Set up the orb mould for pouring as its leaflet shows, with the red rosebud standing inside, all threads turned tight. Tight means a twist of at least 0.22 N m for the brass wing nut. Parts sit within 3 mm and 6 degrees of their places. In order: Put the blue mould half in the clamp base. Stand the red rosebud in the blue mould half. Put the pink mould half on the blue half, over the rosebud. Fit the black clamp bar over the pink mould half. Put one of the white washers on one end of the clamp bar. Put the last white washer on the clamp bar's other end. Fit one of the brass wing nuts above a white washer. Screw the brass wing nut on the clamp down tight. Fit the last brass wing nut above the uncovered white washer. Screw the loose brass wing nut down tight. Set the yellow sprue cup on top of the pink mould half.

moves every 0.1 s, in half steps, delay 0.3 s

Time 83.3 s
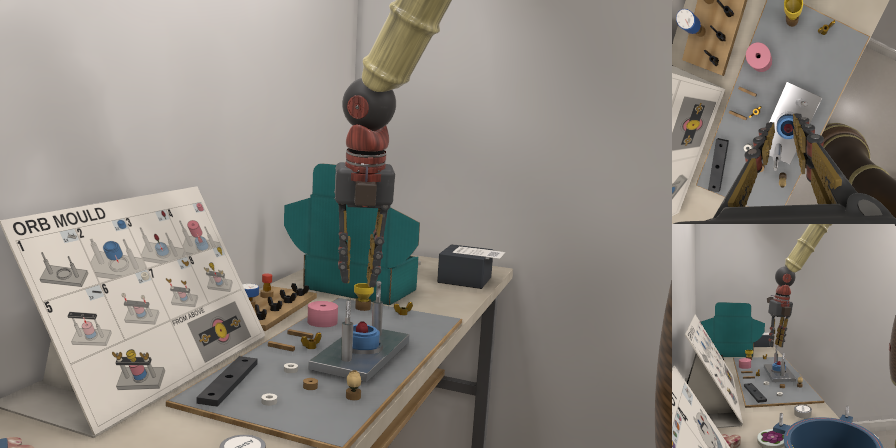C511 R514573527499598520600500505030e564422471

R474522576532476507500
R475536570529476508500
R477548564527478509500
R483560549524480510500
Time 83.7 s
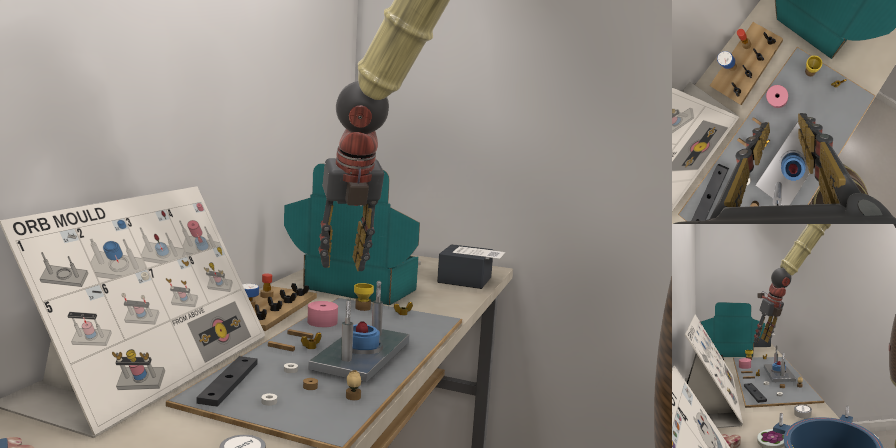C511 R508573542493593537598500520051e564426473

R490566535522482509500
R497556516517488507500
R500538504508494506500
R502518501505498504500
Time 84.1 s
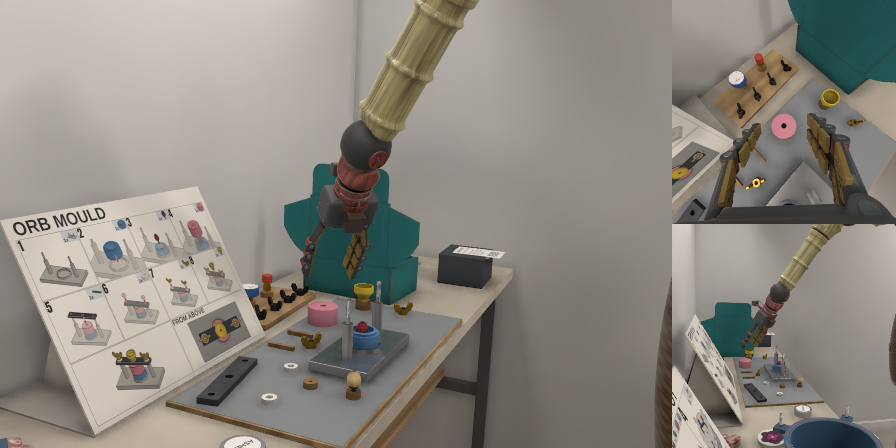C511 R502585557479583552593500537074e566448475

hold
hold
hold
R504510500
